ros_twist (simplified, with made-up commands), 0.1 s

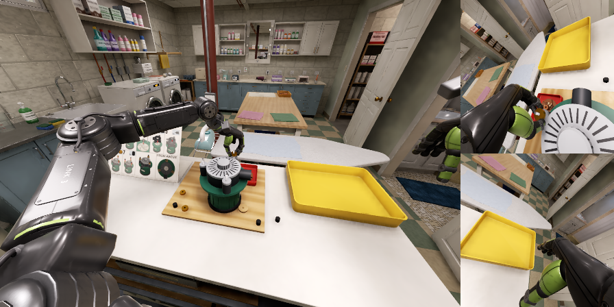R 577 -238 1209, -1 0 -100, 100 -4 -1, 96, tips 15 -12 123, 21 106 124, 4 106 125, -13 107 122, -28 104 102. L 579 279 1079, 0 2 -100, -86 51 1, 17, tips 15 -32 124, 23 -64 125, 6 -63 125, -10 -43 56, -22 -42 51. Base. Camera 102 43 1423, 74 39 -55, 47 -88 0

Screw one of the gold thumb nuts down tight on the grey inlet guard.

right_twist: {linear: {x: 0.000, y: 0.000, z: 0.000}, angular: {x: 0.00, y: 0.00, z: 0.00}}
right_gripper: {position: 0.096}
right_thumb: {thumb_x: 0.000, thumb_y: 0.000, thumb_z: 0.000}
right_index: {index_x: 0.000, index_y: 0.000, index_z: 0.000}
right_middle: {middle_x: 0.000, middle_y: 0.000, middle_z: 0.000}
right_ring: {ring_x: 0.000, ring_y: 0.000, ring_z: 0.000}
right_little: {little_x: 0.000, little_y: 0.000, little_z: 0.000}
left_twist: {linear: {x: 0.004, y: -0.002, z: 0.000}, angular: {x: -0.01, y: 0.02, z: -1.71}}
left_gripper: {position: 0.002}
left_thumb: {thumb_x: 0.000, thumb_y: 0.000, thumb_z: 0.000}
left_index: {index_x: 0.000, index_y: 0.000, index_z: 0.000}
left_middle: {middle_x: 0.000, middle_y: 0.000, middle_z: 0.000}
left_ring: {ring_x: 0.000, ring_y: 0.000, ring_z: 0.000}
left_little: {little_x: 0.000, little_y: 0.000, little_z: 0.000}
cmd_vel: {linear: {x: 0.000, y: 0.000}, angular: {z: 0.00}}
